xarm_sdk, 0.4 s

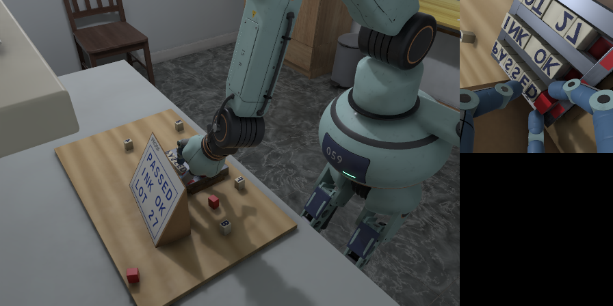R 432 -157 857, 13 -62 -78, -2 78 -62, 33, tips 0 -25 146, 20 11 146, -22 12 147. Base. Camera 723 435 1429, -45 -64 -62, -82 58 0
arm.set_servo_cartesian([431.9, -157.3, 857.5, -141.3, 5.4, -174.4])
arm.set_gripper_position(197)
arm.move_thumb(0.0, -25.4, 146.2)
arm.move_index(20.3, 11.5, 145.6)
arm.move_middle(-21.6, 12.3, 146.8)
base.move(0.0, 0.0, 0.0)

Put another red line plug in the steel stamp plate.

arm.set_servo_cartesian([431.9, -157.3, 876.5, -141.3, 5.5, -174.4])
arm.set_gripper_position(210)
arm.move_thumb(0.0, -25.5, 146.3)
arm.move_index(22.6, 13.1, 147.1)
arm.move_middle(-21.8, 12.4, 146.5)
base.move(0.0, -0.2, 0.0)
